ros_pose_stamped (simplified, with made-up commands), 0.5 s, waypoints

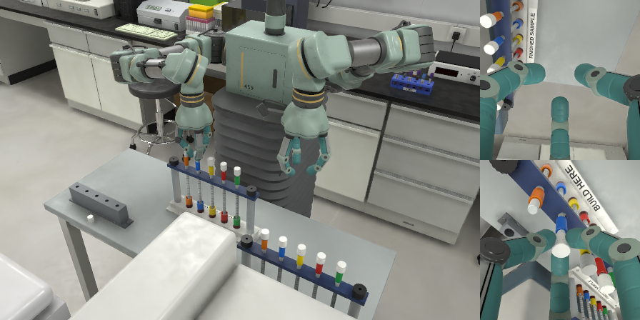R 469 3 233, 1 2 -100, -34 94 2, 11, tips 0 -13 146, 13 7 146, -12 7 146. L 519 316 339, 0 0 -100, -78 -62 0, 32, tips 0 24 147, 21 -12 147, -21 -12 147. Base. Camera 1181 557 831, -71 -42 -57, -51 86 1
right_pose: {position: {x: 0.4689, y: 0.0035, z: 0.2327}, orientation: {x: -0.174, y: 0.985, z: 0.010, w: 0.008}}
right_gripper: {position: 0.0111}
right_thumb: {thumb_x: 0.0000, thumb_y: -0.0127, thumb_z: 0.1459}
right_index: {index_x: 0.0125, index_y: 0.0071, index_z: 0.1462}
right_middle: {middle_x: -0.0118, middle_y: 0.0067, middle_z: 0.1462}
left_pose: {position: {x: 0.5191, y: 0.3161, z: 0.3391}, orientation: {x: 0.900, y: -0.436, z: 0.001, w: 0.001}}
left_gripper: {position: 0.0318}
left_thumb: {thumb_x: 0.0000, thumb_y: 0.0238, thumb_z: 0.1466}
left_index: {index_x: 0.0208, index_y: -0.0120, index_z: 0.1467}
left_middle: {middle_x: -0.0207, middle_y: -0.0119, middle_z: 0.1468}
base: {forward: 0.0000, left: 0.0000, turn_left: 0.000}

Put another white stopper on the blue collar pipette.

right_pose: {position: {x: 0.4681, y: 0.0031, z: 0.2265}, orientation: {x: -0.174, y: 0.985, z: 0.010, w: 0.008}}
right_gripper: {position: 0.0000}
right_thumb: {thumb_x: 0.0000, thumb_y: -0.0026, thumb_z: 0.1404}
right_index: {index_x: -0.0003, index_y: -0.0004, index_z: 0.1390}
right_middle: {middle_x: 0.0016, middle_y: -0.0008, middle_z: 0.1382}
left_pose: {position: {x: 0.5190, y: 0.3161, z: 0.3392}, orientation: {x: 0.900, y: -0.436, z: 0.001, w: 0.001}}
left_gripper: {position: 0.0315}
left_thumb: {thumb_x: 0.0000, thumb_y: 0.0239, thumb_z: 0.1466}
left_index: {index_x: 0.0203, index_y: -0.0117, index_z: 0.1467}
left_middle: {middle_x: -0.0211, middle_y: -0.0114, middle_z: 0.1468}
